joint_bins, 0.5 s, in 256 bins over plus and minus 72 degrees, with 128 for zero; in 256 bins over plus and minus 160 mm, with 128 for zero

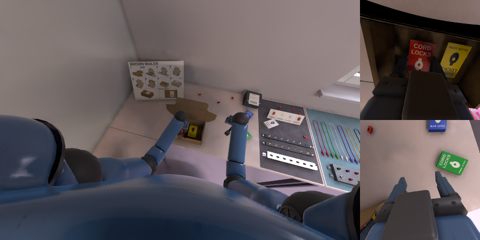R joints 4 6 99 -8 -81 17, 561 -277 97, 40 -16 -90, -37 -93 0, 77. L joints -21 9 85 -2 -87 15, 499 67 20, 13 -1 -99, -9 -100 0, 57. Torso joints 692. Base. Camera 96 11 851, 50 8 -86, 17 -99 0

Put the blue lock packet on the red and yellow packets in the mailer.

144 159 79 127 149 130 210 128 128 128 128 128 128 188 128 128 128 128
